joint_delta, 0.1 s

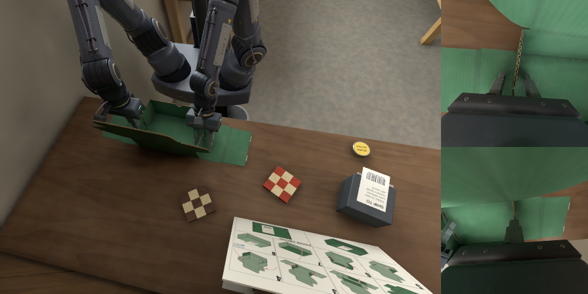R joints -24 24 -7 100 -19 64 29, 439 -131 932, 1 0 -100, -4 -100 0, 0. L joints -59 32 -44 124 -13 18 29, 428 100 859, 39 -2 -92, -3 -100 1, 41. Torso joints 432. Base. Camera 776 260 1548, -44 -12 -89, -20 98 -4

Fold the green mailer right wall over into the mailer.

R499500500510500492503501 L507508504499501491499500 B500500500
